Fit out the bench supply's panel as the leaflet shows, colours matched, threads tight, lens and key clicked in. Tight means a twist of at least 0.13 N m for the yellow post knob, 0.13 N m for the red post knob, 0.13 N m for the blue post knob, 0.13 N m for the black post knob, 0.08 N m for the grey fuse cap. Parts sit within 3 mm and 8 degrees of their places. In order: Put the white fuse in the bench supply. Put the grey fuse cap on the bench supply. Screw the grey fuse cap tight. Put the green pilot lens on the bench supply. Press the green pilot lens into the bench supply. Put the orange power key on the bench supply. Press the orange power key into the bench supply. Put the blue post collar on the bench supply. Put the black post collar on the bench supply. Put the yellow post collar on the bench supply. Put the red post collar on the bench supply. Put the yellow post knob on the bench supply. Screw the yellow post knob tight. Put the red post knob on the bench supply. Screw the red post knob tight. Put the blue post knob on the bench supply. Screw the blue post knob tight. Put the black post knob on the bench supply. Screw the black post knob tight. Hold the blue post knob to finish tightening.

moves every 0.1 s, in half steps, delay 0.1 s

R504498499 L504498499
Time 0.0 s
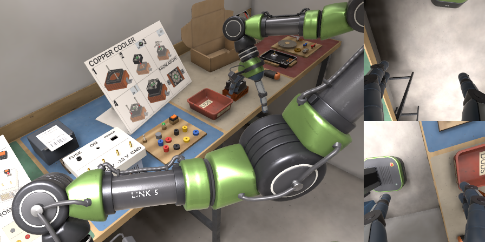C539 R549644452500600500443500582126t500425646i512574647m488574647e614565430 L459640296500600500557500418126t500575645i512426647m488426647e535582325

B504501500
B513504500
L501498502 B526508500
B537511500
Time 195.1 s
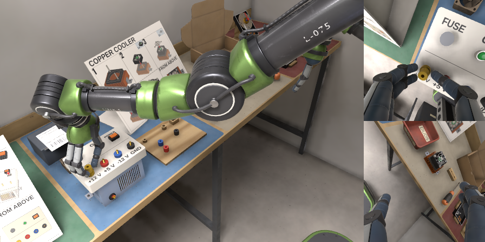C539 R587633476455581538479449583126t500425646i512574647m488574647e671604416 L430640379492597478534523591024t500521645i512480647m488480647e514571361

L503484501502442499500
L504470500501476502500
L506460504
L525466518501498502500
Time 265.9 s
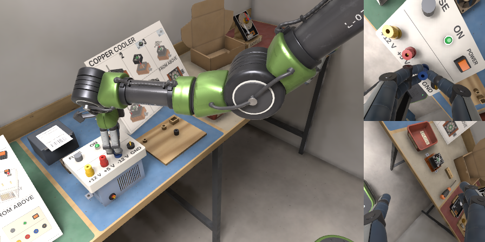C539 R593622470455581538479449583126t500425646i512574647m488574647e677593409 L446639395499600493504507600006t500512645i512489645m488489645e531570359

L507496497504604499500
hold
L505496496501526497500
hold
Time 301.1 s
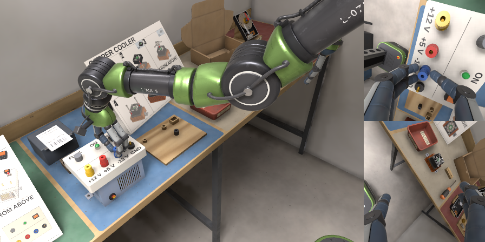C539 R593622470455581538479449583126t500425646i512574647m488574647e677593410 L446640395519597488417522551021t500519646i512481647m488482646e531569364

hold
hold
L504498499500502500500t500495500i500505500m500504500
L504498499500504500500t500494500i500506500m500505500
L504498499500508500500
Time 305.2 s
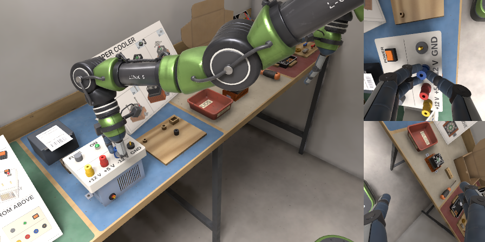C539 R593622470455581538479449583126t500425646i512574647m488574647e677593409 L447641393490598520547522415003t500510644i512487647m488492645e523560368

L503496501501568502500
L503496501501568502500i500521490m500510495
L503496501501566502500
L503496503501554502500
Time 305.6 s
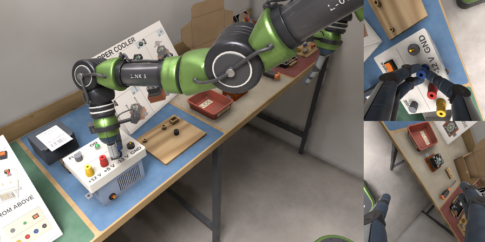C539 R592622470455581538479449583126t500425646i512574647m488574647e677593409 L446641393496597522519522404003t500510644i512486647m488494644e525562368

L505496502500542500500
L505496502500530500500t500481490i500523489m500507496
L506496500500492500500
L506496500
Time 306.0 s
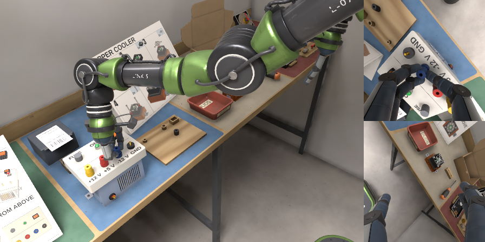C539 R593622470455581538479449583126t500425646i512574647m488574647e677593409 L446641393502598522492522403003t500510644i512485647m488495644e525563368

hold
hold
hold
L504496500501508502500
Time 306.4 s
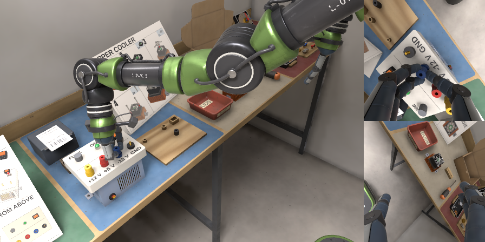C539 R593622470455581538479449583126t500425646i512574647m488574647e677593409 L446641393500598522501522402003t500510644i512485647m488494644e525562368

L504496500501516502500
L504496500501522502500
L504496500500524500500i500524488m500507497
L504496500500526500500
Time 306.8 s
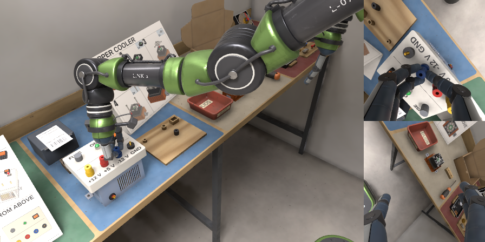C539 R593622470455581538479449583126t500425646i512574647m488574647e677593409 L446641393501598522495522403003t500510644i512485647m488494644e525563368

L504496500500526500500
L504496500500522500500i500526488m500505498
L504496500501516502500
L506496500501512502500
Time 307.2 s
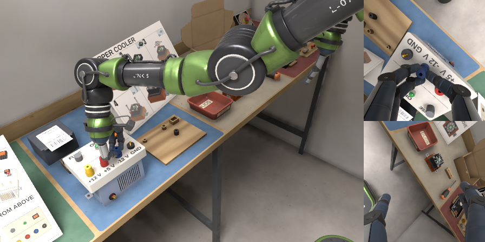C539 R593622470455581538479449583126t500425646i512574647m488574647e677593409 L445641393504598521482522404002t500509643i512485647m488496643e526563368

L506496500500510500500
L506496500500510500500t500482491i500527487m500503499
L506496500500510500500
L506496500502514499500
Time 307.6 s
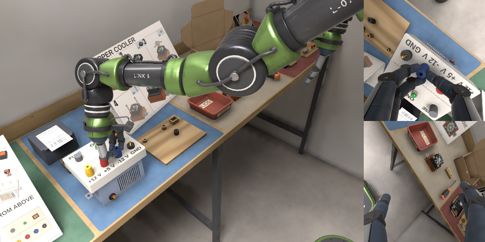C539 R593622470455581538479449583126t500425646i512574647m488574647e677593409 L445641393506598521476522405002t500509643i512484648m488496643e526563368

L506496500502518499500
hold
L506496500500510500500
Li500528485m500501499
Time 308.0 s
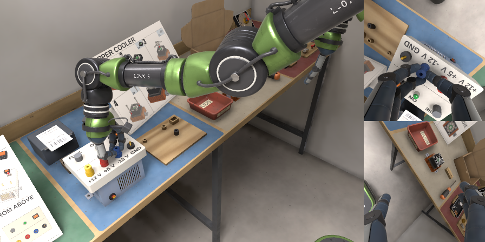C539 R593622470455581538479449583126t500425646i512574647m488574647e677593409 L445641393507597521469522408001t500509643i512484648m488497643e526564367

hold
hold
L509496501t500491496i500515494m500501500
L512494502503496501500t500501500i500500501m500500501
L513494501503486501500t500502500i500499500m500499500
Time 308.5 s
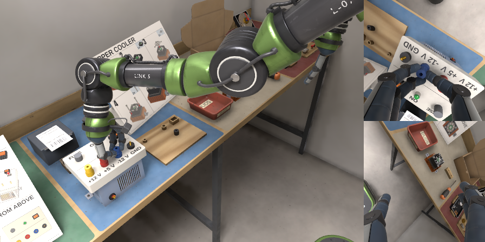C539 R593622470455581538479449583126t500425646i512574647m488574647e677593409 L445641393508598521467522408002t500509643i512484648m488497643e526564367

L513496501503470501500t500502500i500497500m500497500
L515498500502434499500t500502500i500496499m500495500
L517496500502398499500t500506500i500494499m500487501
L518496501501370497500t500509501i500497499m500483502
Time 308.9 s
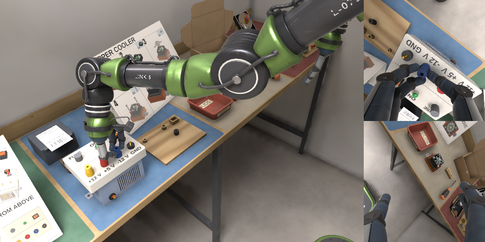C539 R592622470456581538479449583126t500425646i512574647m488574647e677593409 L446640393504597522480523405007t500513644i512481648m488496643e527564367

L517498500501356497500t500509501i500500499m500482503
L511498500499352498500t500505501
L511498500499352498500t500501501m500497502
L507498501499352498500m500502501
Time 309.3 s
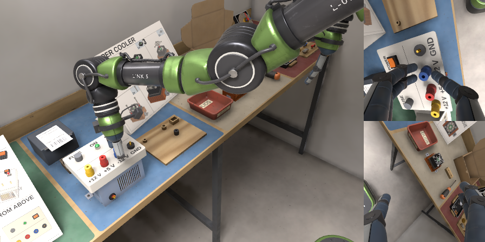C539 R593622470455581538479449583126t500425646i512574647m488574647e677593409 L447640394486597519556524421027t500523645i512479647m488477646e524561368

L507498501501352497500m500503500
L508498503501352497500t500499500
L508496503501352497500
L506494504501352497500
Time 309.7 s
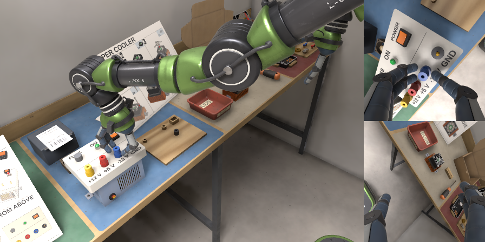C539 R593622470455581538479449583126t500425646i512574647m488574647e677593410 L447641394477597506594524475025t500522646i512479647m488479647e523560367

L504496505501352497500
L501496504502352499500
L501498504502350499500
L500498504502350499500
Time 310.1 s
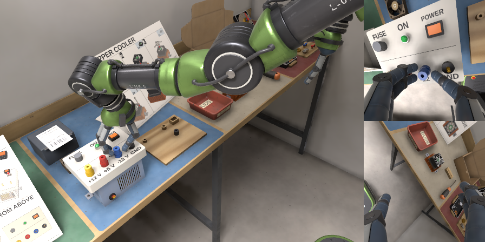C539 R593622470455581538479449583126t500425646i512574647m488574647e677593410 L447640395481597486578523558025t500521646i512480647m488480647e524562365

L501496504502358499500
L503492503502396499500
L503482501503440501500
L504470500
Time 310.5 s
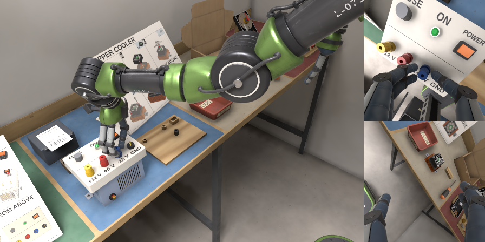C539 R593622470455581538479449583126t500425646i512574647m488574647e677593410 L447640395495597478522523595025t500521646i512480647m488480647e527566364

L505460502
L519466520503494501500
L537478543504488499500
L559494571506482498500
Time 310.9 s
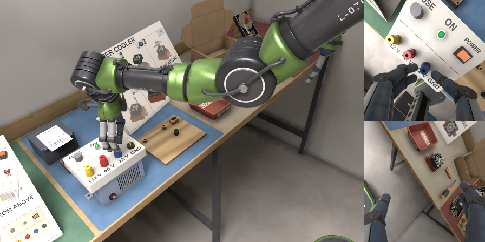C539 R593622470455581538479449583126t500425646i512574647m488574647e677593410 L448635397496598479515522597025t500521646i512480647m488480647e530568364

L573500591506476500500
L585506604509474501500
L589510609509472501500
L590516612509472501500
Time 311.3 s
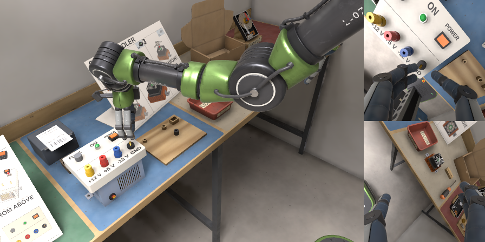C539 R593622470455581538479449583126t500425646i512574647m488574647e677593410 L457635408499598481505519598025t500521646i512480647m488480647e536572367

L590524612509470501500
L590534611509470501500
L586544608511470500500
L583560600512472502500
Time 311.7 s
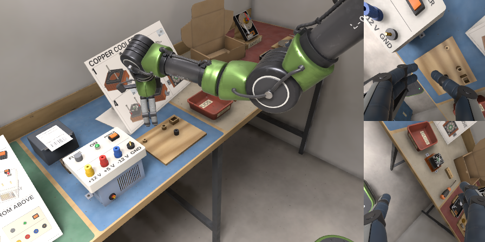C539 R593622470455581538479449583126t500425646i512574647m488574647e677593410 L471639426501599486489514598025t500521646i512480647m488480647e545577371

L573574591510472503500
L559584571510472503500
L542584550510472503500
L526574528510474503500
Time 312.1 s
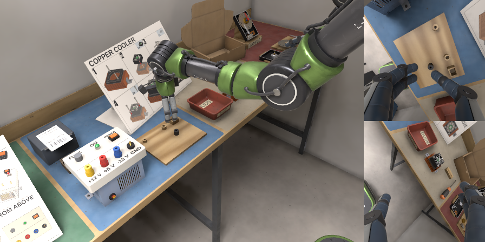C539 R593622470455581538479449583126t500425646i512574647m488574647e677593410 L483651442503600491472509595025t500521646i512480647m488480647e552579375

L516560513508480503500
L508538503505486502500
hold
hold
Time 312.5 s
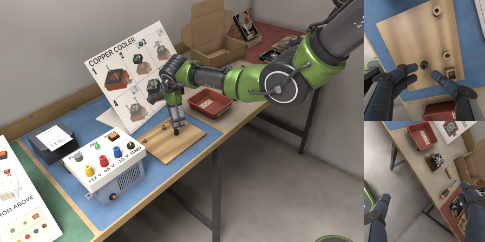C539 R593622470455581538479449583126t500425646i512574647m488574647e677593410 L485661445502600495461505592025t500521646i512480647m488480647e553579376

L502500499
L502498499501500502500
hold
hold
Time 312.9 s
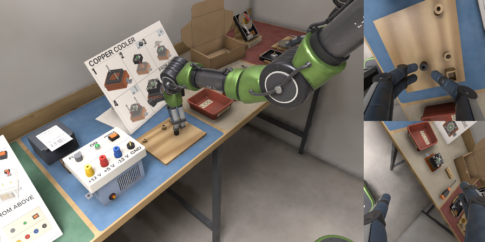C539 R593622470455581538479449583126t500425646i512574647m488574647e677593410 L485661445502600496461505592025t500521646i512480647m488480647e553579376

L501508497
L500516496498500501500
L500526496
L499530498
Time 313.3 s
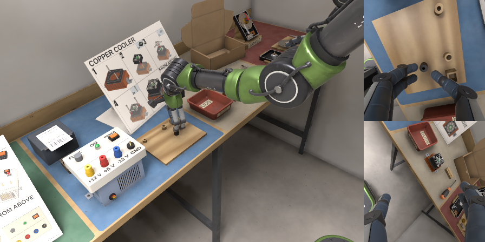C539 R593622470455581538479449583126t500425646i512574647m488574647e677593410 L485663445502600495461505592025t500521646i512480647m488480647e553579376

L502530499
L504526499
L504518499
L502512499
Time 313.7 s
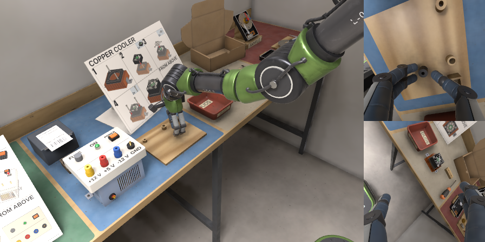C539 R593622470455581538479449583126t500425646i512574647m488574647e677593410 L485668445502600495461505592025t500521646i512480647m488480647e551577378

hold
hold
hold
hold
hold
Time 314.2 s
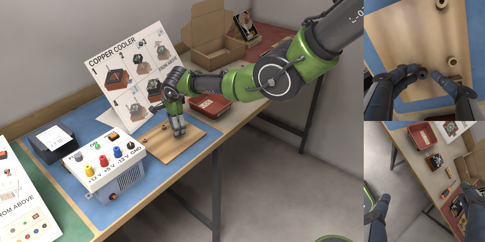C539 R593622470455581538479449583126t500425646i512574647m488574647e677593410 L485669445501600495461505592025t500521646i512480647m488480647e550576379

hold
L501498497
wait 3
Lt500495500i500504500m500504500
Li500505500m500505500
Lt500495500i500505500m500505500
Lt500495500i500505500m500505500
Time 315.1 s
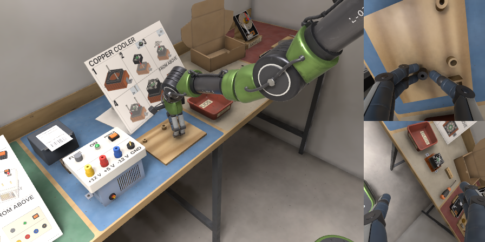C539 R593622470455581538479449583126t500425646i512574647m488574647e677593410 L485669445501600495461505592016t500517646i512484647m488484647e550576379

Lt500495500i500505500m500505500
Lt500495500i500505500m500505500
Li500505500m500502500
Lt500498499i500501499
Lt500494497i500504498m500505498
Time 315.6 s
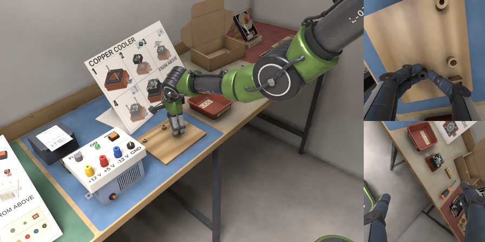C539 R593622470455581538479449583126t500425646i512574647m488574647e677593410 L485669445501600495461505592009t500513646i512488647m488487647e550576379

Lt500489495i500507496m500509496
Lt500488495i500509497m500510496
L502488499
L502476499t500490496i500508497
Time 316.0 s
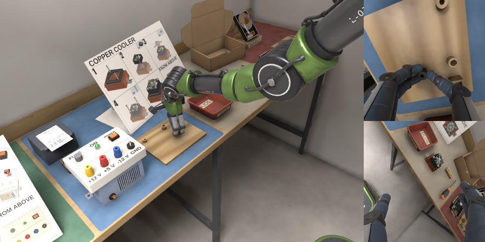C539 R593622470455581538479449583126t500425646i512574647m488574647e677593410 L485669445502600495461505592006t500511645i512488646m488488647e550576379

L501456497500496500500
L500436496500490500500
L496414489500482500500
L488396477500476500500
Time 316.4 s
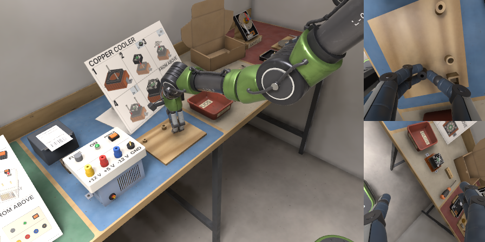C539 R593622470455581538479449583126t500425646i512574647m488574647e677593410 L485664445502600495459505591006t500511645i512489646m488488647e552578377

L471386455500472500500t500489495i500509496m500510496
L456388434500470500500t500488495
L439400412500470500500
L429418399500470500500m500511496
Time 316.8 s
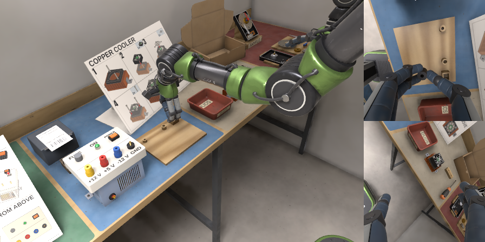C539 R593622470455581538479449583126t500425646i512574647m488574647e677593410 L480646438502600496446505584006t500511645i512489646m488488647e555582370

L420436388499470498500
L418454382499470498500
L419466384497470499500
L423476389498470501500
